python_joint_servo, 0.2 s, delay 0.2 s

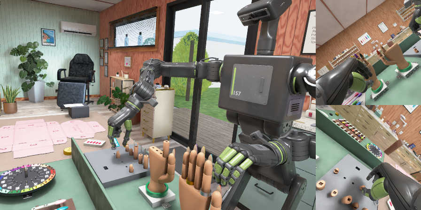R joints 88 50 -104 105 48 -58 72, 545 -215 904, 1 1 -100, 100 -2 1, 14, tips 15 27 125, 15 67 125, 7 44 75, -10 40 66, -21 39 59. L joints 37 68 -72 135 -29 -49 93, 451 176 940, 63 -19 -75, -72 21 -66, 8, tips 15 -36 124, 21 -58 125, 4 -58 125, -12 -58 122, -28 -60 109. Torso joints 425. Camera 858 461 1218, -57 -80 -21, -82 57 6
right.servo_j([1.539, 0.877, -1.807, 1.826, 0.845, -1.016, 1.248])
right.gripper.move(0.014)
right.move_thumb(0.015, 0.027, 0.125)
right.move_index(0.015, 0.067, 0.125)
right.move_middle(0.007, 0.044, 0.075)
right.move_ring(-0.010, 0.040, 0.066)
right.move_little(-0.021, 0.039, 0.059)
left.servo_j([0.641, 1.187, -1.263, 2.349, -0.511, -0.858, 1.621])
left.gripper.move(0.008)
left.move_thumb(0.015, -0.036, 0.124)
left.move_index(0.021, -0.058, 0.125)
left.move_middle(0.004, -0.058, 0.125)
left.move_ring(-0.012, -0.058, 0.122)
left.move_little(-0.028, -0.060, 0.109)
torso.move(0.425)

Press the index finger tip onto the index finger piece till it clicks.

right.servo_j([1.481, 0.872, -1.842, 1.786, 0.775, -0.959, 1.290])
right.move_middle(0.006, 0.043, 0.074)
left.servo_j([0.641, 1.187, -1.264, 2.348, -0.512, -0.858, 1.621])
left.move_thumb(0.015, -0.035, 0.124)
left.move_index(0.021, -0.059, 0.125)
left.move_middle(0.004, -0.058, 0.126)
